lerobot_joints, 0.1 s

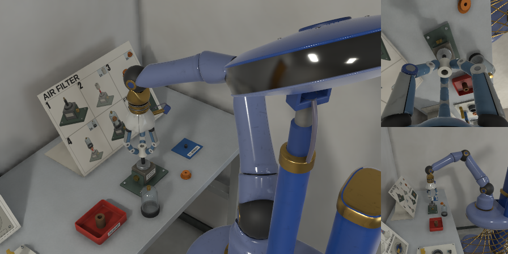R joints 53 38 58 95 -34 67 -113, 523 -97 133, -1 1 -100, -61 80 1, 23, tips 0 -19 146, 18 10 145, -17 9 146. Torso joints 460. Base. Camera -275 736 1138, 46 -63 -63, -81 -59 0
{"j1.pos": 52.6, "j2.pos": 37.9, "j3.pos": 58.4, "j4.pos": 95.0, "j5.pos": -33.8, "j6.pos": 67.2, "j7.pos": -113.1, "grip.pos": 16, "thumb_x.pos": 0.0, "thumb_y.pos": -19.4, "thumb_z.pos": 145.7, "index_x.pos": 17.6, "index_y.pos": 9.9, "index_z.pos": 145.3, "middle_x.pos": -16.8, "middle_y.pos": 9.4, "middle_z.pos": 145.7, "t1.pos": 459.6, "forward.pos": 0.0, "left.pos": 0.0, "turn_left.pos": 0.0}

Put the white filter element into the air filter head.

{"j1.pos": 52.4, "j2.pos": 38.3, "j3.pos": 58.0, "j4.pos": 95.4, "j5.pos": -34.1, "j6.pos": 66.5, "j7.pos": -112.9, "grip.pos": 6, "thumb_x.pos": 0.0, "thumb_y.pos": -13.3, "thumb_z.pos": 143.1, "index_x.pos": 9.0, "index_y.pos": 5.3, "index_z.pos": 141.1, "middle_x.pos": -7.0, "middle_y.pos": 4.1, "middle_z.pos": 141.1, "t1.pos": 459.6, "forward.pos": 0.0, "left.pos": 0.0, "turn_left.pos": 0.0}
